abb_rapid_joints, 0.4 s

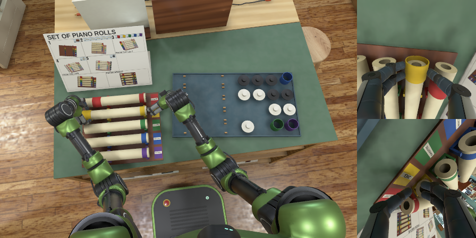R joints -27 21 89 -4 -80 -97, 583 123 44, 2 67 -75, -71 53 46, 17, tips 0 -18 145, 12 17 147, -12 16 147. L joints 28 20 95 24 -82 156, 587 428 53, 0 -11 -99, 100 -3 1, 42, tips 0 29 145, 12 -30 146, -12 -29 146. Torso joints 608. Base. Camera 159 47 1194, 30 -3 -95, -12 -99 0
T_ROB_R: MoveAbsJ [-27.4,20.6,89.4,-3.9,-80.1,-97.5], vmax, fine, tool0;
T_ROB_R: g_MoveTo 17.1;
T_ROB_R: Set_thumb [0.0,-17.7,145.3];
T_ROB_R: Set_index [11.5,16.8,146.8];
T_ROB_R: Set_middle [-11.5,16.3,146.5];
T_ROB_L: MoveAbsJ [28.2,20.4,95.2,23.5,-81.7,156.3], vmax, fine, tool0;
T_ROB_L: g_MoveTo 41.7;
T_ROB_L: Set_thumb [0.0,29.2,145.1];
T_ROB_L: Set_index [11.5,-30.0,146.2];
T_ROB_L: Set_middle [-11.5,-29.2,146.4];
Set_torso [608.2];
Set_base [0.0,0.0,0.0];

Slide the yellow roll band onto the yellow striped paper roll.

T_ROB_R: g_MoveTo 17.3;
T_ROB_R: Set_thumb [0.0,-17.3,145.9];
T_ROB_R: Set_index [11.5,16.7,146.8];
T_ROB_R: Set_middle [-11.5,16.7,146.6];
T_ROB_L: MoveAbsJ [25.5,18.6,97.9,22.0,-81.7,159.0], vmax, fine, tool0;
T_ROB_L: g_MoveTo 25.1;
T_ROB_L: Set_thumb [0.0,20.9,143.4];
T_ROB_L: Set_index [11.5,-22.6,145.2];
T_ROB_L: Set_middle [-11.5,-22.5,145.6];
Set_base [0.0,-0.1,0.0];
